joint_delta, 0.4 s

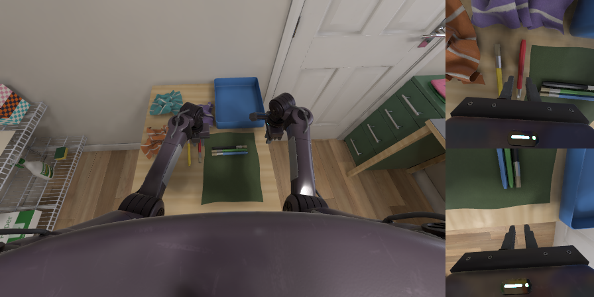R joints 18 -3 10 79 -44 -99 -56, 530 -218 841, 0 0 -100, 100 1 0, 19. L joints 21 -5 -14 67 -14 -89 30, 543 90 799, 0 0 -100, 3 -100 0, 26. Torso joints 807. Base. Camera 122 -3 1500, 49 -2 -87, -4 -100 0

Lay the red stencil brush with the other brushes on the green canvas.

L501500498494502505501500 B500500500
